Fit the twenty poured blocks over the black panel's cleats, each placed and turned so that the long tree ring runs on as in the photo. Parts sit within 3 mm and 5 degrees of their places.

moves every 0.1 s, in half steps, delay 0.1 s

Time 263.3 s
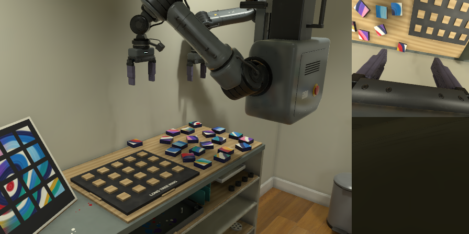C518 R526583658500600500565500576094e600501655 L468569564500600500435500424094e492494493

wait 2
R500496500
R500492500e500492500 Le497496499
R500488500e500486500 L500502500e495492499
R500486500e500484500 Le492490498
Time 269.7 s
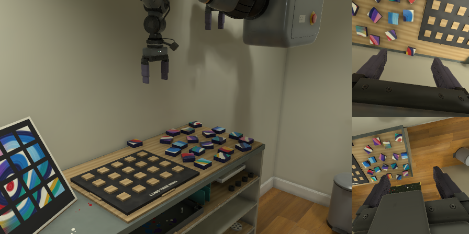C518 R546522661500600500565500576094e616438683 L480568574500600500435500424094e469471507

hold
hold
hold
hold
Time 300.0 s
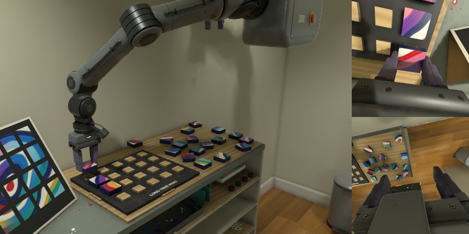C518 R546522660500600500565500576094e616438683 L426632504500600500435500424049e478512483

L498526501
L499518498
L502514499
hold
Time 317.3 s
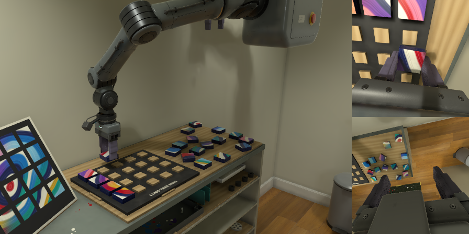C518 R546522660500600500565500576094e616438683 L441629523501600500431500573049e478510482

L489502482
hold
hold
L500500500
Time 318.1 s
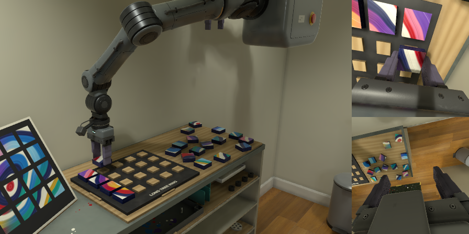C518 R546522660500600500565500576094e616438683 L436631516500600500424500565049e478511482

L498526501
L499518498
L500512500
L500506500
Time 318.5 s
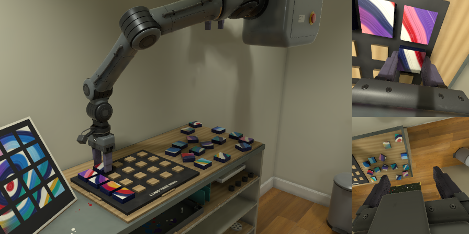C518 R546522661500600500565500576094e616438683 L437638516500600500424500565049e477514485

hold
L500500500
hold
L500500500500500500510
L500500500500500500509
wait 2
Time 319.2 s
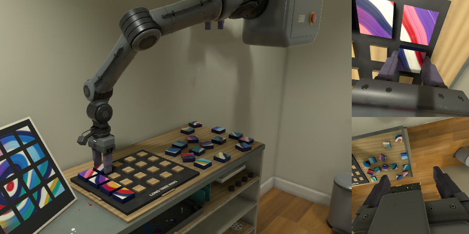C518 R546522661500600500565500576094e616438683 L437639516500600500424500565049e477514486

L500498500
L500490500
L500478500
L500468500
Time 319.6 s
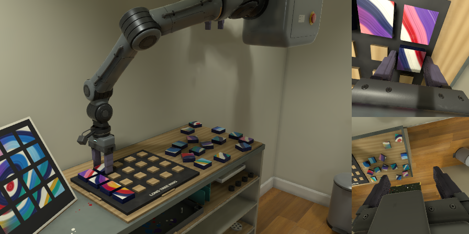C518 R546522661500600500565500576094e616438683 L437638516500600500424500565058e477514485

L502464501500500500506
L515474510500506500500
L535490521500512500500
L560498535500518500500
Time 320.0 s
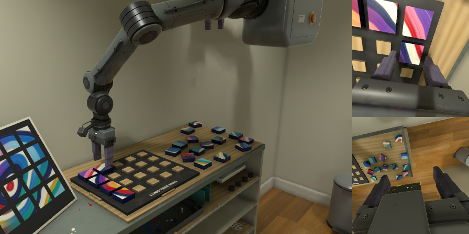C518 R546522660500600500565500576094e616438683 L438631517499600500426500567058e478510482

L579498544499524498500
L592496553499530498500
L602496559500532500500
L606496559500534500500
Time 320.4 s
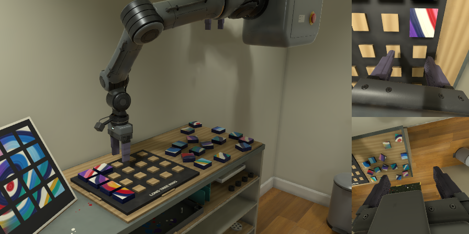C518 R546522661500600500565500576094e616438683 L454631527500600500439500579064e479509480

L607498561500534500500e491512519
L605498562501534498500e487516529
L603498562501534498500e486524537
L604498560500534500500
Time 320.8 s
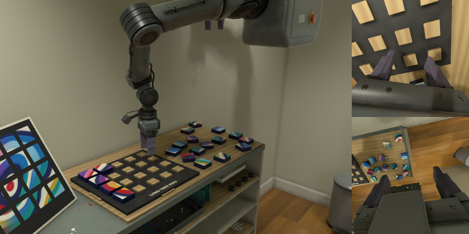C518 R546522661500600500565500576094e616438683 L478630540500600500461500592064e478512483

L605498562500534500500
L606500559499534498500
L604502560500534500500
L605504562500534500500
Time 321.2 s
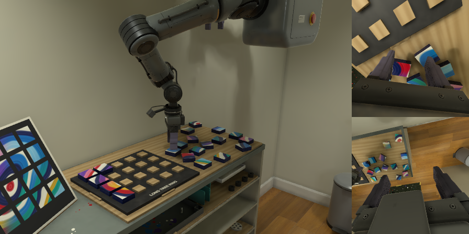C518 R546522661500600500565500576094e616438682 L501629554500600500487500599064e475520495

L605504562500532500500e501554608
L605504562500532500500e510554618
L605506562500534500500e522556623
L606508559499534498500
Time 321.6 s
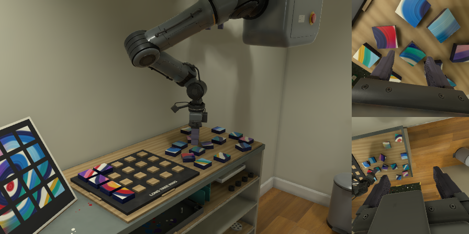C518 R546522661500600500565500576094e616438683 L522630566499600500509500600064e475532518

L604506560499534498500e548546626
L604506560500534500500e554526641
L607508561500534500500e565510648
L605508562500534500500e576504638
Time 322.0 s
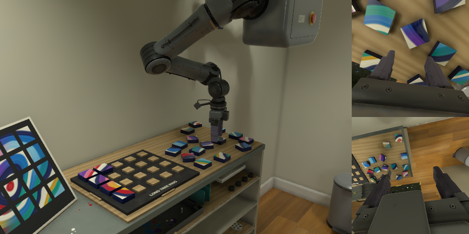C518 R546522661500600500565500576094e616438682 L548632581500600500538500592064e485542547

L604508560500532500500e585498626
L597508556500530500500e586492607
L583508549500528500500e580498577
L562506536500520500500
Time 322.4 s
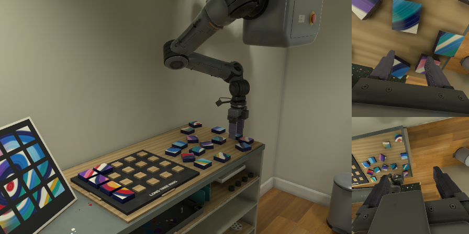C518 R546522661500600500565500576094e616438683 L570634594500600500560500580064e503542575

L541502522499512498500
L518500512499506498500
L505500503500502500500
hold
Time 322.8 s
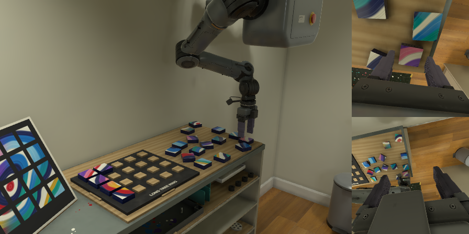C518 R546522661500600500565500576094e616438683 L580635600500600500568500573064e512543582

hold
L498518499
L499534498
L501534498
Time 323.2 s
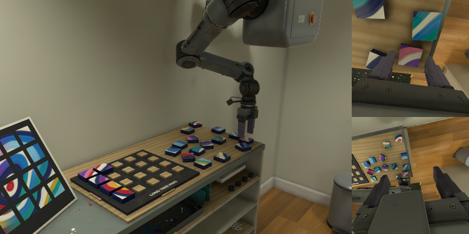C518 R546522661500600500565500576094e616438683 L580636600500600500569500573064e513543581

L500524500
hold
L500504500
hold
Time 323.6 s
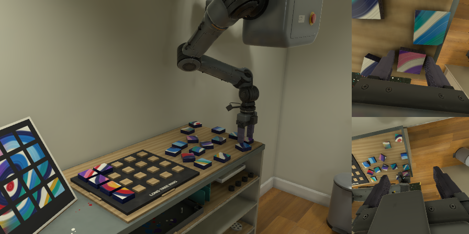C518 R546522661500600500565500576094e616438683 L580642599500600500568500573064e514545580

L500500500500500500476
hold
hold
hold
hold
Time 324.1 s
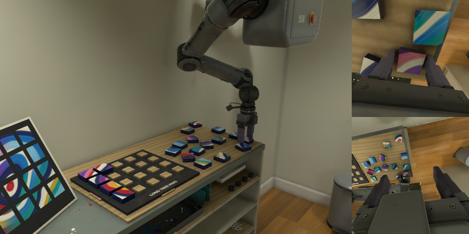C518 R546522661500600500565500576094e616438683 L580642599500600500568500573063e514545580

hold
hold
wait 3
L500476500
L498452499
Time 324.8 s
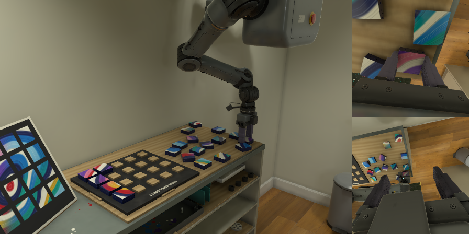C518 R546522661500600500565500576094e616438683 L580642599500600500568500573049e514545580

L482458488
L464476475
L441482459
L420480446
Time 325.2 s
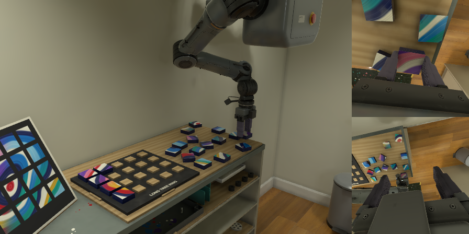C518 R546522661500600500565500576094e616438683 L576634597500600500568500573049e508542579

L406480433
L398482427e405458421
L396484427500498500500
L394486428
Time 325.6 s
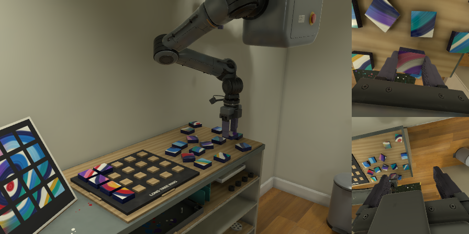C518 R546522661500600500565500576094e616438683 L557629583500600500568500573049e489535565

L396490425
L394494426
L394496426500498500500e452436360
L396496425e471438352
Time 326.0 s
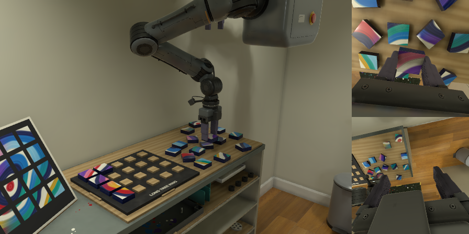C518 R546522661500600500565500576094e616438683 L533627566500600500568500573049e472524537

L397498429e498458330
L396500425e520466328
L393502422500498500500e533464353
L393502424e539464381
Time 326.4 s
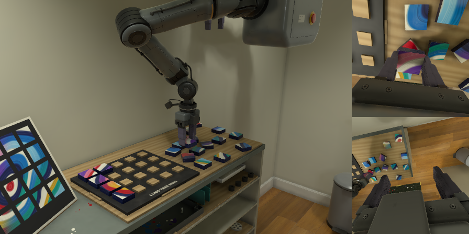C518 R546522661500600500565500576094e616438683 L510626550500600500567500574049e470513502

L394504426e539466404
L394504426
L394506426501498502500
L394506426
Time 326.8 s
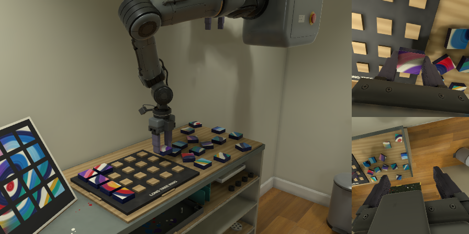C518 R546522661500600500565500576094e616438683 L489627535501600500566500575049e478505480

L394506426
L395506430
L404508433
L417508440498498501500
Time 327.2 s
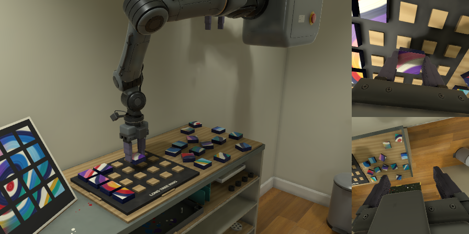C518 R546522661500600500565500576094e616438683 L466628519500600501566500575049e483502473

L438504455
L461502472
L482502486
hold
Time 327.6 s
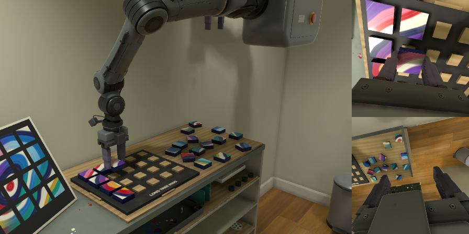C518 R546522661500600500565500576094e616438683 L449630508500600500565500576049e482502473

hold
hold
L500520500
L499538502e484514525
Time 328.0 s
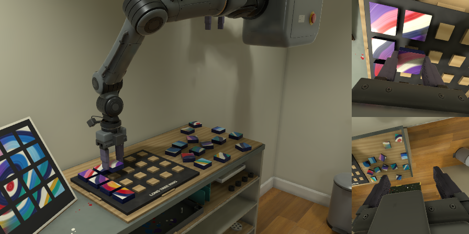C518 R546522660500600500565500576094e616438683 L448630507500600500565500576049e482502474

L501536504500502500500e483514528
L499524502
L499520498
L500514500
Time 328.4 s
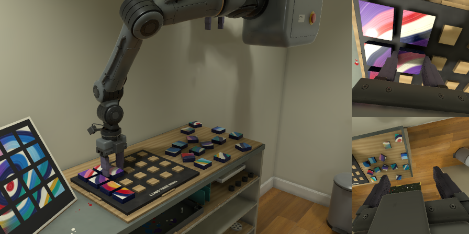C518 R546522661500600500565500576094e616438683 L448637507500600500566500575049e479505479

L500506500
hold
hold
L500502500500500500510
L500502500500500500505
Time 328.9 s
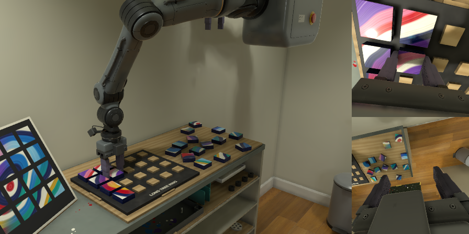C518 R546522661500600500565500576094e616438683 L448639507500600500566500575049e479506479

hold
L500500500
hold
hold
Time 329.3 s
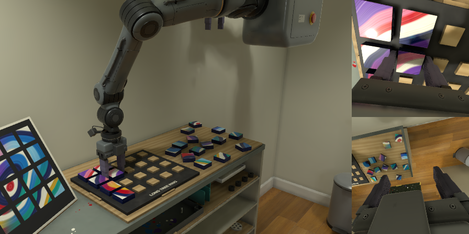C518 R546522661500600500565500576094e616438683 L448639507500600500566500575054e479506480

L500498500
L500490500
L500478500
L500468500
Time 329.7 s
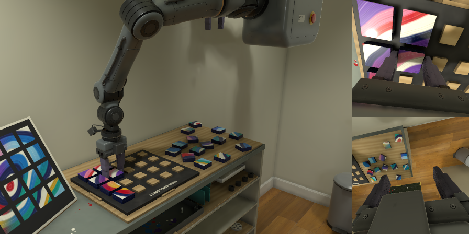C518 R546522661500600500565500576094e616438683 L448637507500600500566500575054e479506479

L503464503500500500510
L515474510500504500500
L531488520500510500500
L553496535499516498500
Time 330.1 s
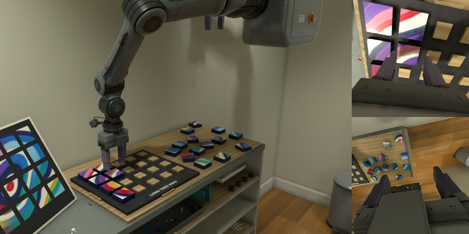C518 R546522660500600500565500576094e616438683 L449631508499600500567501575054e481502475

L571494546499522498500
L584494555500526500500
L590496562500528500500
L595498565502528499500
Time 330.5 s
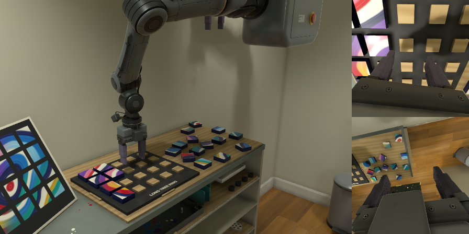C518 R546522660500600500565500576094e616438683 L467630519500600499579501561064e482502474

L595500565502530499500e481512530
L596506562500530500500
L593508565500528500500
L596512562499528498500
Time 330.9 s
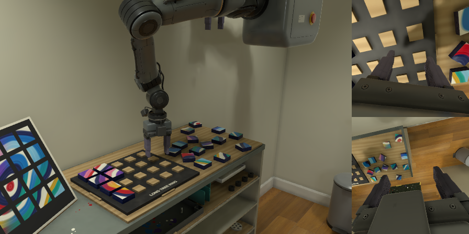C518 R546522661500600500565500576094e616438683 L485630532499600500590501544064e478505480

L594514561499530498500
L587516557500528500500
L576514549500522500500e484542577
L556512538500516500500e489532563
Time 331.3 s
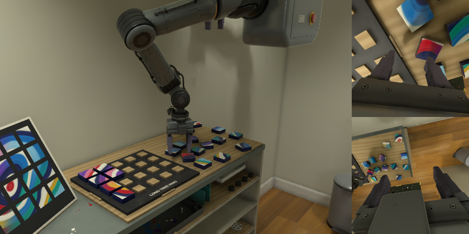C518 R546522661500600500565500576094e616438683 L505633545500600500597500523064e473515495

L536508525500512500500e495522541
L517504510e499512519
Le499502504
hold
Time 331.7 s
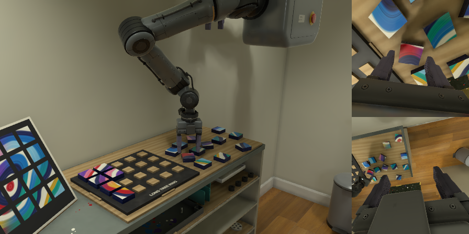C518 R546522661500600500565500576094e616438683 L514635551500600500599500514064e472520506

hold
L499518498
L499534498
L502532499
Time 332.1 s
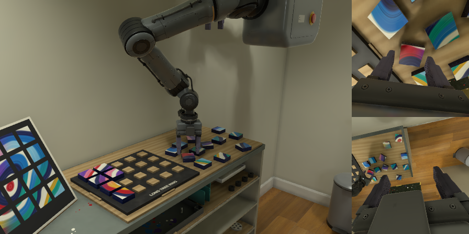C518 R546522661500600500565500576094e616438683 L514637551500600500599500514064e472521506

L500524500
hold
hold
L500500500
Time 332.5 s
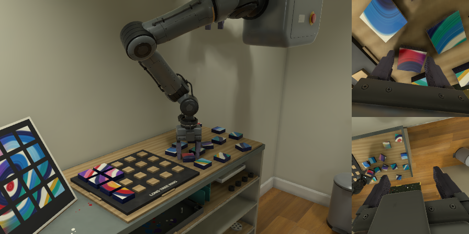C518 R546522661500600500565500576094e616438683 L514642551500600500599500514064e473524507

L500500500502500499476
L500502500
hold
hold
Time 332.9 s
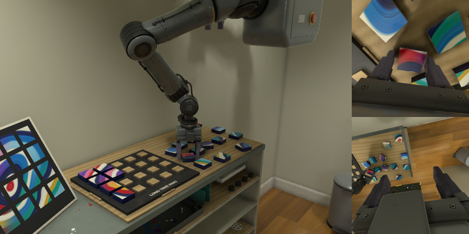C518 R546522660500600500565500576094e616438683 L514642551500600500599500514059e473524507

hold
hold
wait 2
L500474500
L498452499500498500500
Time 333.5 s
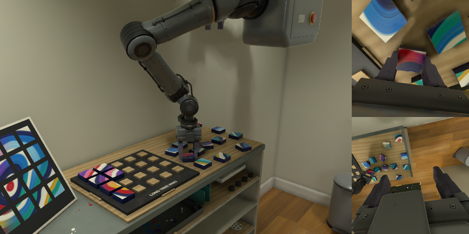C518 R546522661500600500565500576094e616438683 L514642551500600500599500514049e473524507

L488456487498488501500
L479470477498472501500
L462474463500454500500
L450472450500440500500e516456423
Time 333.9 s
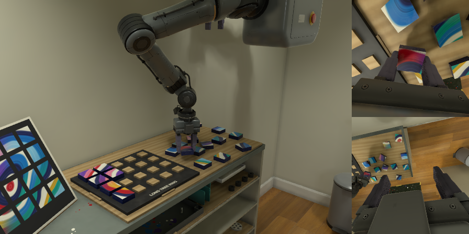C518 R546522661500600500565500576094e616438683 L511633547500600500596500529049e472518500

L441476440500430500500e524452414
L438480434500424500500e532454414
L435486431500420500500e536458421
L435490431500420500500
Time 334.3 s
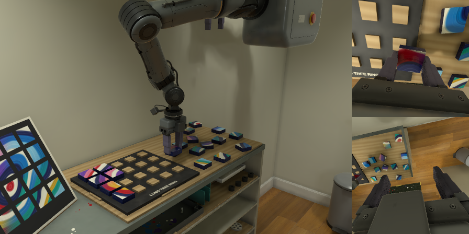C518 R546522661500600500565500576094e616438683 L499628535500600500571500570049e478508482

L433496434500420500500
L433500434500420500500
L433502434500420500500
L435504431498420501500
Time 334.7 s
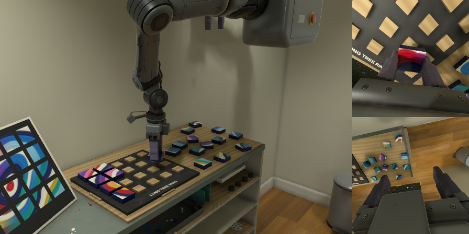C518 R546522661500600500565500576094e616439683 L483627519500600500509500600049e486501469

L435508431498418501500
L435510433501420502500
L441510438501426502500
L447508446500436500500
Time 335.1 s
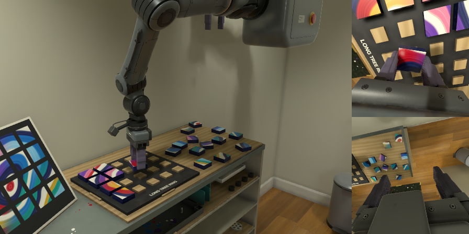C518 R546522661500600500565500576094e616439683 L469629503500600500449500586049e490499464

L460506461500452500500
L474506474500470500500
L490504486498486501500
L497500497498496501500
